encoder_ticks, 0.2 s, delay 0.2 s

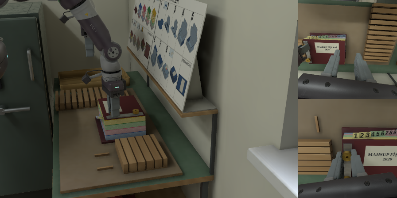R joints -7 49 25 76 0 31 -4, 509 -134 885, 0 0 -100, -20 98 0, 21. L joints -16 21 22 91 0 45 9, 455 74 1055, 0 0 -100, 13 99 0, 36. Torso joints 785. Base. Camera 374 -1288 1391, 21 91 -37, 97 -23 -2
1967,2604,2330,2908,2043,2397,2001,21,1863,2292,2300,3089,2049,2558,2147,36,785,0,0,2048

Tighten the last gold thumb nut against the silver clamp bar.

1967,2604,2333,2908,2049,2397,2614,16,1864,2292,2301,3088,2049,2558,2146,36,785,0,0,2048
